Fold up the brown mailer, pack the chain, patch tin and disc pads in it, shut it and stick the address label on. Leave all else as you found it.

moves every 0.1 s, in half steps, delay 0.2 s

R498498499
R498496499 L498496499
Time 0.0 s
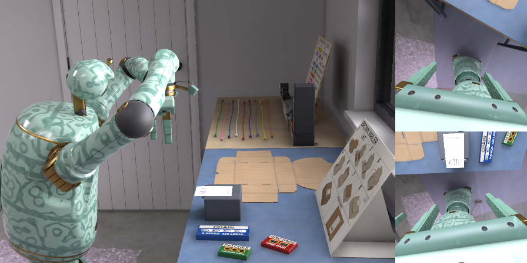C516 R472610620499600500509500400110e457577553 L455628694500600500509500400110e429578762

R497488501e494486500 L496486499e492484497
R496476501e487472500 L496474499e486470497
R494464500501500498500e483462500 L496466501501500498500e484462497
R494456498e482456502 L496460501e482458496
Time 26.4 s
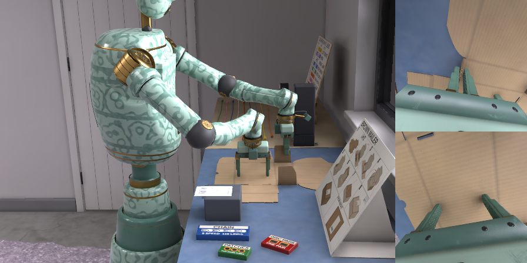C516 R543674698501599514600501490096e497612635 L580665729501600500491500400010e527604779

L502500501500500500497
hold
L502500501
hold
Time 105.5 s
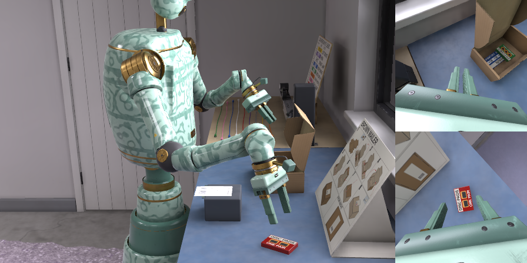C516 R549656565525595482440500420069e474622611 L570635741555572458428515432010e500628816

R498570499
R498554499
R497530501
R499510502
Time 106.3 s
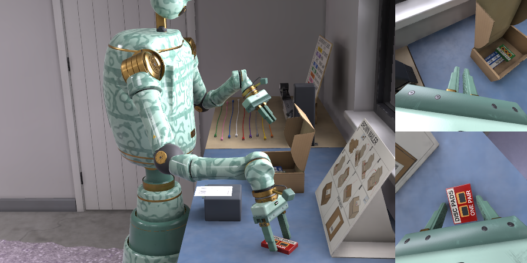C516 R548673565525595481440500420069e473624612 L570635741555572458428515432010e500628816

hold
hold
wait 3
R500478500
R499454502
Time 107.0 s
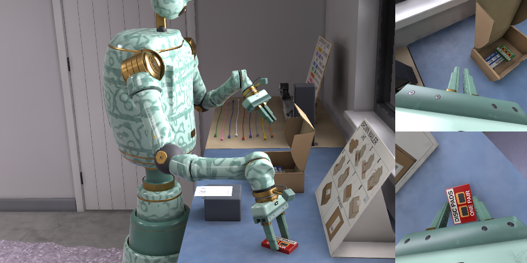C516 R548673565524595481439500421053e473624612 L570635741555572458428515432010e500628816

R498430506
R499420515500498500500
R504430537500494500500
R508448568500488500500
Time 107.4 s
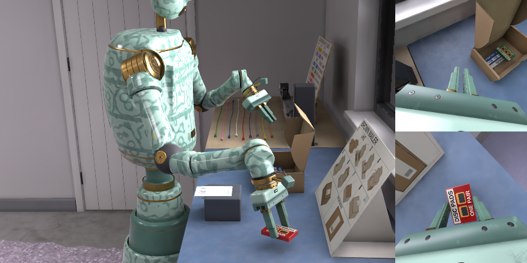C516 R548660567525595481439500420053e473623612 L570635741555572458428515432010e500628816

R512470601501484503500
R515488623501482503500
R516496632500480500500
R515498634502480501500
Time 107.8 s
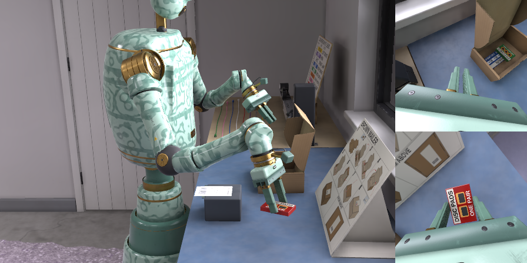C516 R551652587527595483448500414053e474628619 L570635741555572458428515432010e500628816

R516496637502480501500
R516496639502480501500
R516496637500478500500
R516498637500478500500
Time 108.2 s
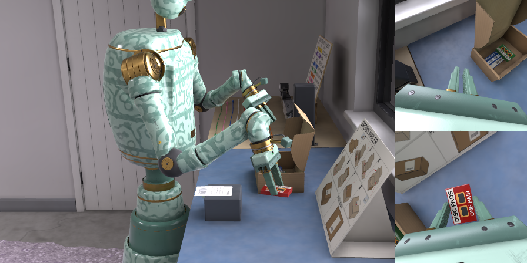C516 R554652616529595488462500408053e475634632 L570635741555572458428515432010e500628816

R516498637501480503500
R514496636501480503500
R514494636500480500500
R515496634501480498500e519498555
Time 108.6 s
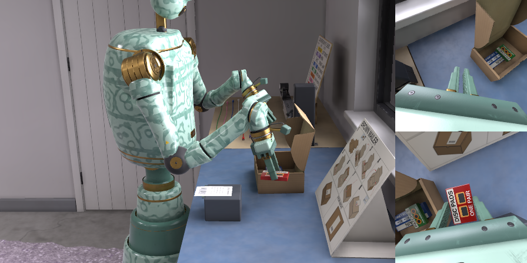C516 R557651645530595492476499403053e479636647 L570635741555572458428515432010e500628816

R515496630502480501500e522494548
R514496619502482501500
R511496591503486499500
R506498557503490499500
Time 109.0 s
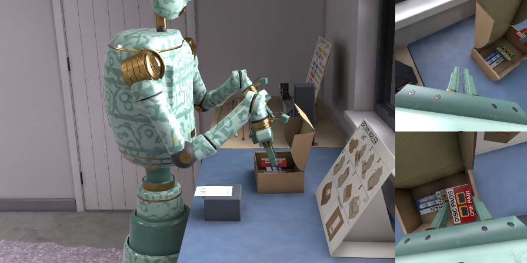C516 R560650673531595496490499400053e484635659 L570635741555572458428515432010e500628816

R502498526
hold
R500500500500500500500
hold
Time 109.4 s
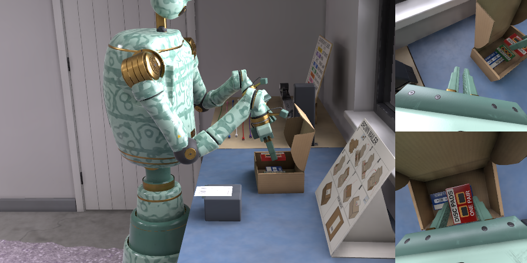C516 R561650681531595499495500400053e485634662 L570635741555572458428515432010e500628816

hold
R501512498
R504528499
R507544498
R509552499
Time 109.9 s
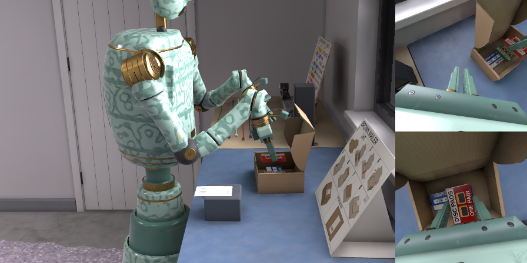C516 R561653681531595498495500400053e484635660 L570635741555572458428515432010e500628816

R504548499
R500536500500500500512
R500518500
R500504500
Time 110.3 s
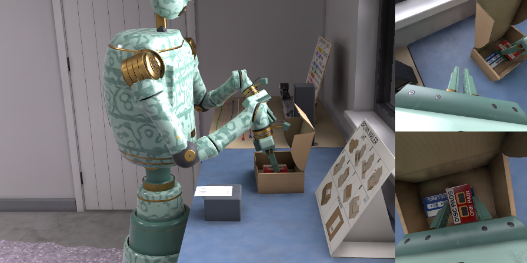C516 R562663681531595498495500400066e483635655 L570635741555572458428515432010e500628816

hold
hold
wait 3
Re507494473
Re523482438
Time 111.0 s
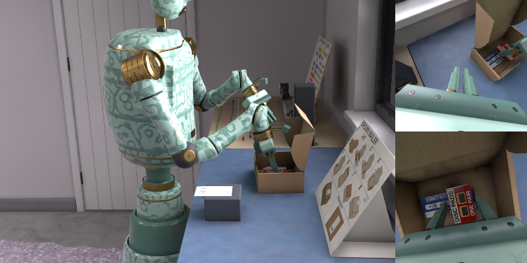C516 R563664681531595498495500400065e483635654 L570635741555572458428515432010e500628816

R500498500e534472421
Re538462420
R499498502502498501500e541452423
Re544444428
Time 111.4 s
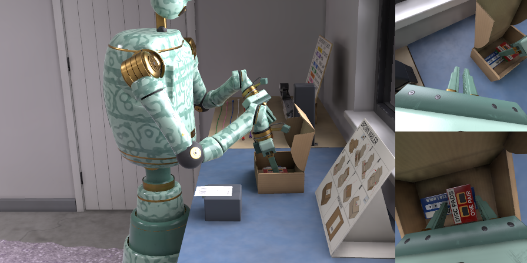C516 R563664681531595498495499400065e490630640 L570635741555572458428515432010e500628816

Re545438437
R500500500e546434446
Re547430455
R499498502e547426463
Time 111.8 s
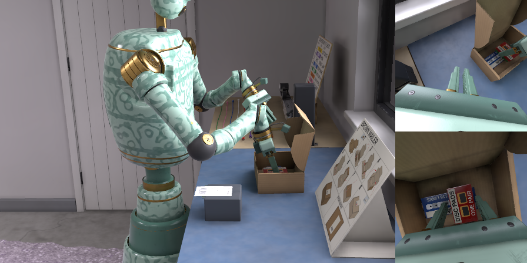C516 R563664681531595498495500400065e500617627 L570635741555572458428515432010e500628816

Re546422471
Re541424480
Re527448488
hold
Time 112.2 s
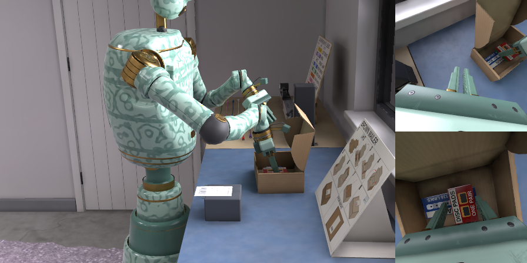C516 R563664681531595498495500400065e509601621 L570635741555572458428515432010e500628816

hold
hold
hold
R496476501 L499502497500502500500
R494450500 L498504493501506503507
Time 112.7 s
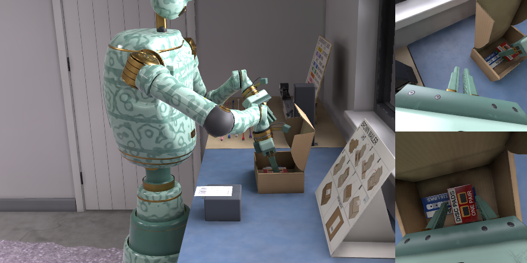C516 R563664681531595498495500400065e511598620 L570635741555572458428515432010e500628816

R489418501498494499500 L496506488503512503500
R485394501496488501506 L496510482504518506509
R478378501493478502500 L496516475506522506500
R476370502492468504511 L495518473506526508508
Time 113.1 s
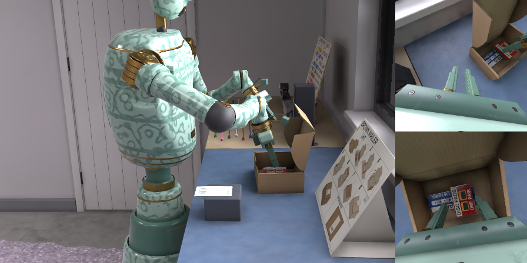C516 R561651681531595499498499400065e513589616 L569636739551574456424515437026e503627816

R474366502490464505500 L493518470506528508500
R472366501490462505516 L495518471506528508508
R472364501490460505500 L495518471506528508500
R477374500490460505505 L493518470508530509509
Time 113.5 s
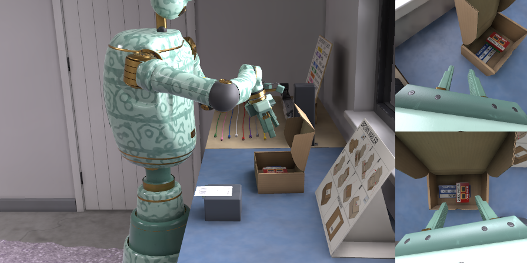C516 R556623681530596500521493403081e515570613 L568640733537578450412512454042e510625814

R504422495485452506500 L494520468508530509500
R536476489484442505504 L496520469506528508508
R559510489485436507500e513544517 L496518469506528508500
R568522492483436507505e520554528 L495516471506526508508
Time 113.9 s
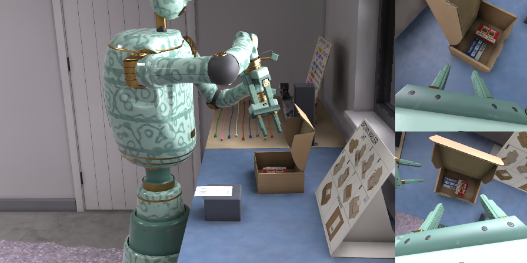C516 R554602681526596501553486417090e515559613 L567644726520583447403508476059e518624809

R570526494484436505500 L496516475506524508500
R571528497484434503504 L495514477506522506503
R571526497484436503500 L496510480505518504500
R565524497484442503500 L496508486503512503500
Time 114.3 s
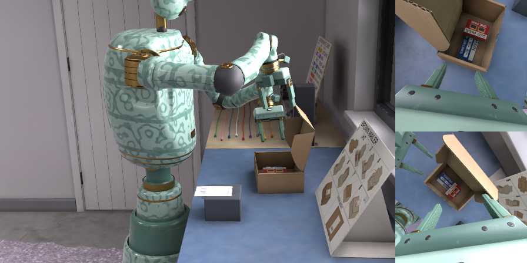C516 R569607679520598502587483454099e520570621 L566648719505586448400503495070e524623803

R547516497487456500500 L498506493501508503500
R530510500492472499500 L498502495499506502500
R515504499496488499500 Le499502491
hold
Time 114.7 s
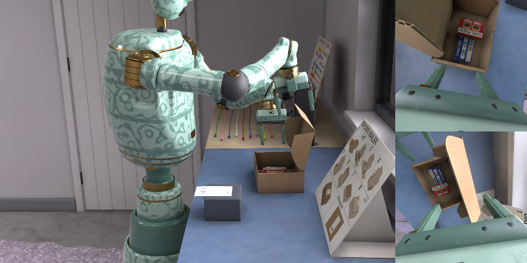C516 R581611678517599499598483492099e523574629 L566650716498587450400500504070e526623801

L500500500
R498500499
R498502499 L500502500
R496514501 L496518492
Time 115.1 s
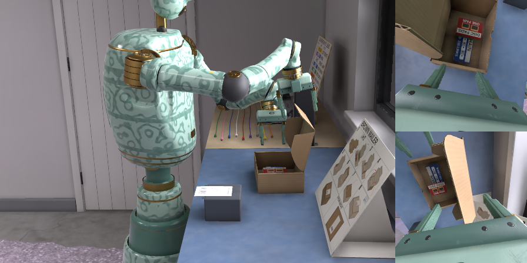C516 R583612678517598499598483495099e523574629 L566650716498586450400500505070e526623800

R494530500501500503500 L494534485
R492548499501500504500 L496536486
R492558499501500504500 L499528491
R492548499 L499514497
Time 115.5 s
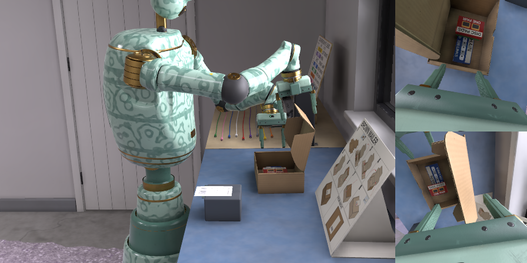C516 R582616678516599499599484495099e523578629 L565655714497586450400500505070e524626798

R494532500499500502500 L498514499503500499500
R483514500499500502500
R465504503501500504500e491508484
R446502503502500507500e487506476
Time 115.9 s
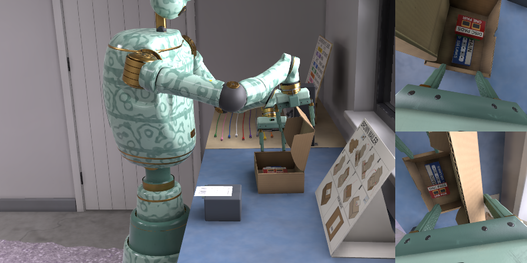C516 R580626678514599499599486495099e521583628 L565656713497586449400499505070e524626797

R434506503501500511500e486500472
R427514502499500515500e488498473
R427520504500500519500e490500480
R431526504501500528500
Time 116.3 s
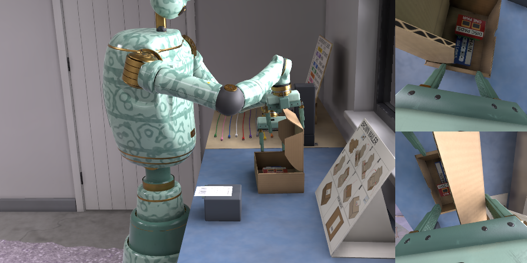C516 R567627679509600499599491495099e518584623 L565656713497586449400499505070e524626797

R440532503503500535500
R455530501503500539500
R472522501502500539500
R489514502502500530500
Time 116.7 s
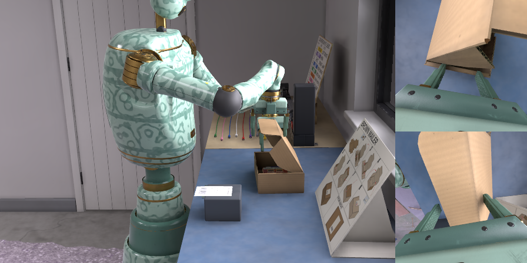C516 R553632680489599500599512495099e518584622 L565656713497586449400499505070e524626797

R497514501502500520491
R507514498
R511512498500500500484
R509512499499500485500
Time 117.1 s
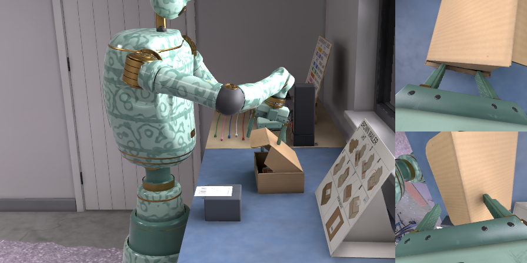C516 R551635680470595502595530495090e520584625 L565656713497586449400499505070e524626797

R504514499497500472497
R503514499497500465500
R503512499498500463496e473534474
R504512499498500463500
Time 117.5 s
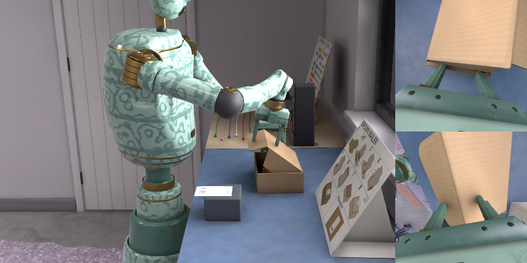C516 R553638680484599500598516494071e517588622 L565656713497586449400499505070e524626797

R507512498498500463494
R509510499500500464500
R511510498498500463492
R511510498498500463500
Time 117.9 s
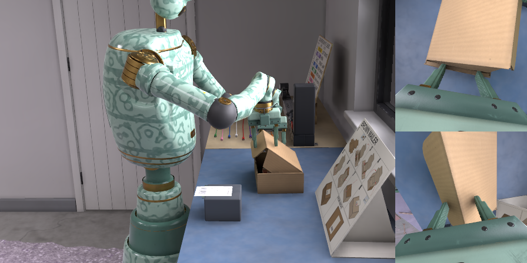C516 R553641680511599499599489495062e511595617 L565656713497586449400499505070e524626797

R510510497498500463492
R509512499498500463500
R507514498497500465493
R503516499497500472500
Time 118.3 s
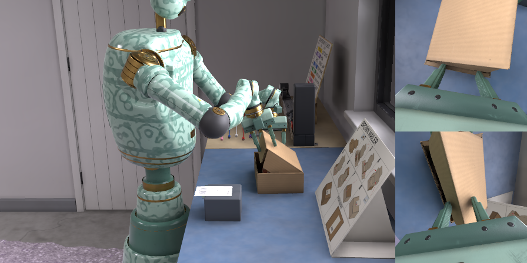C516 R555642680538593498593462495046e505601615 L565656713497586449400499505070e524626797

R496520499499500478500
R494524498500500483500
R494524498499500485500
R492524497499500491500
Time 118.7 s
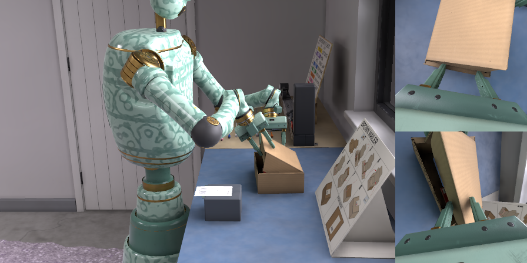C516 R554646680555584497583445495040e499607613 L565656714497586449400499505069e524626797

R492524497500500500504
R492520497499500515500
R492514497500500525508
R492510499502500532500
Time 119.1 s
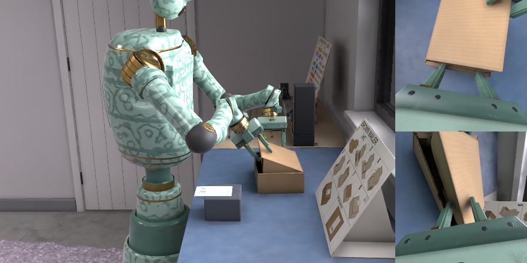C516 R552650680558581497581442496045e497609613 L565656714497586449400499505070e524626797

R489510501503500535508
R487514502502500532500
R483520500501500528512
R487526500502500520500
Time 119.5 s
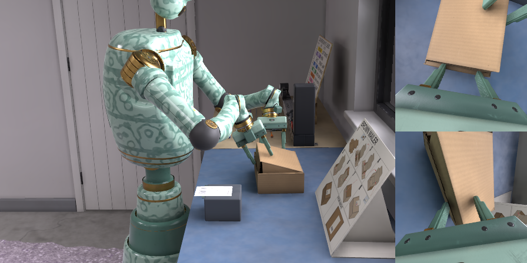C516 R550652680538592498592462495058e501606615 L565656714497586449400499505070e524626797

R492530499502500513500
R496528499
R498524499
R498514499
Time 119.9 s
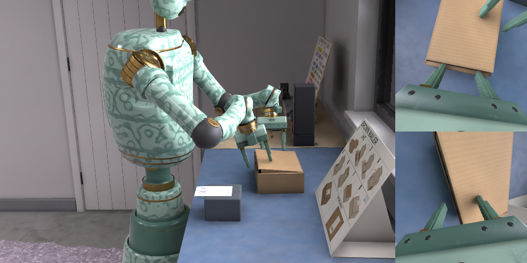C516 R548658680526597499596474495070e501607616 L565656714497586449400499505070e524626797

R498506499500500500503
hold
hold
hold
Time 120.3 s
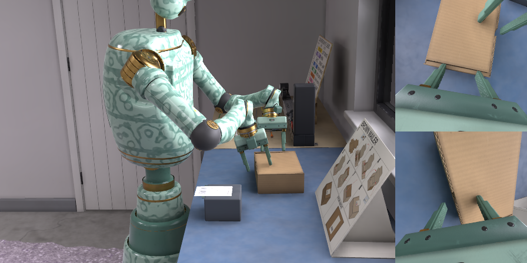C516 R547660680527596499596473495073e501608616 L565656714497586449400499505070e524626797

hold
Re489518509
Re475542519
Re465556528
Re462558536
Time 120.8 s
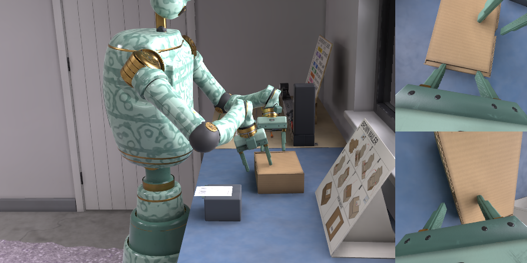C516 R547660680527596499596473495073e498612618 L565656714497586449400499505070e524626797

Re461556539
R503504499e461554546
R501506498e471538536
R501506498e488516517
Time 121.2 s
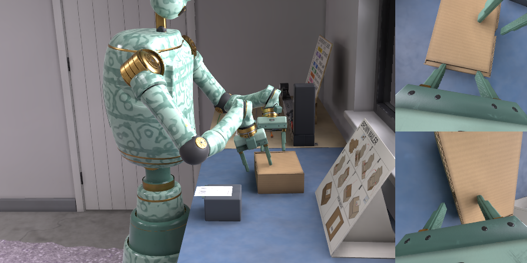C516 R547660680527596499596473495073e490624626 L565656714497586449400499505070e524626797

hold
hold
R501484498 L500488506503498499500
R499462497501502503497 L497462514502494501484
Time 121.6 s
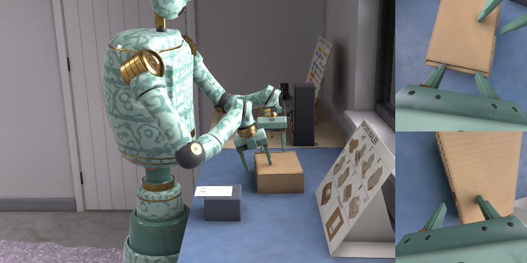C516 R547660680527596499596473495073e488626627 L565656714497586449400499505070e524626797

R494440494506506502500 L490442524501478503500e505484529
R483436488511514504495 L480438533502462507468e498484537
R471452473525528507500 L475442536501454511500
R459478458537540509496 L478450535500452513497
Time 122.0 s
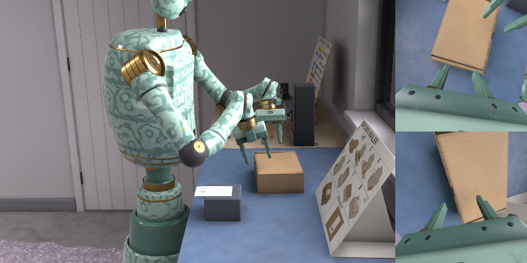C516 R546649679525597502596475489068e491623625 L563646719502587450401497489033e525623803

R451492451545546509500e409512445 L481462525501462511500
R447496450547550510497e392512450 L486476516500476506500
R447496452545550509500e385506454 L493490508501488504500
R449496453545548509496e378498460
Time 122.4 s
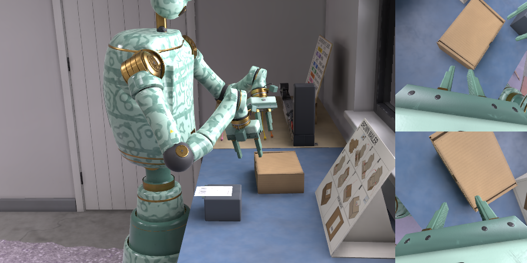C516 R536646669523594524587491452061e473624613 L559637724510587452408490462030e525618811

R449498451545548509500e371490468
R449498451545548509497e367486482 L500500500
R447496452545548509500e363482497
R447496452547550510496e366480515
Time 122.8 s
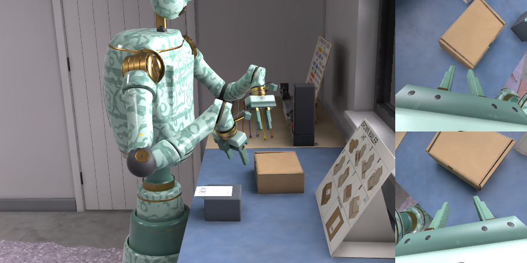C516 R525645658530584546564518425054e446622606 L559637725510587453409489461030e525618811

R449498453547550510500e372482534
R449498453545548509497e381486550
R449498453545548509500
R447500452545550509497
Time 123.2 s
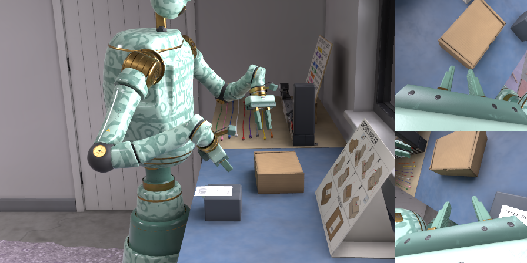C516 R514643648544568559531550419047e418618612 L559637725510587453409489461030e525618811

R447500452545550509500
R447498452545550509496e429484577
R449498453547550510500
R449498453548550508497
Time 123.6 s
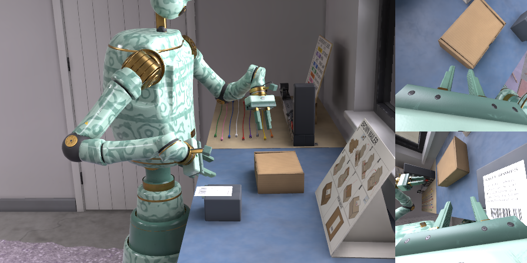C516 R502642637562551559498577436040e399614627 L559637725510587453409489461030e525618811

R448498455548550508500
R448498455546548507496
R450498455544546509500e470480562
R455498459542544508500e485496567
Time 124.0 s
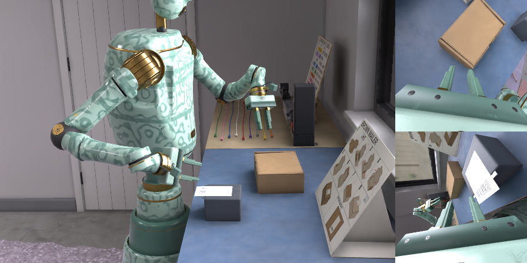C516 R491642627580537548475592471033e389608641 L559637725510587453409489461030e525618811

R466498469532534507500e499512563
R479500482520522503500e505516546
R490500492510510501500e505510523
R497500497 L500498500
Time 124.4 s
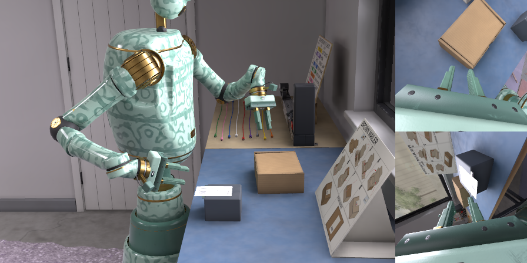C516 R484641620589531534466594502033e387609653 L559637725510587453409489461030e525618811

hold
hold
R509522505
R516544508500502500500
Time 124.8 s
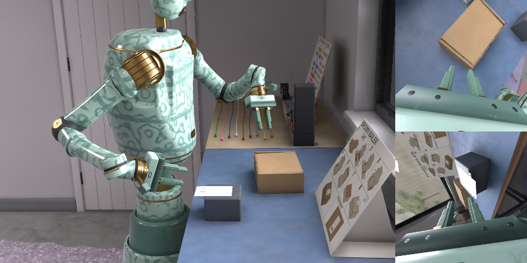C516 R483641619589531533466594503033e387609654 L559637725510588453409489461030e525618811

R520550509
R522546510
R526532509
R528520510500502500500
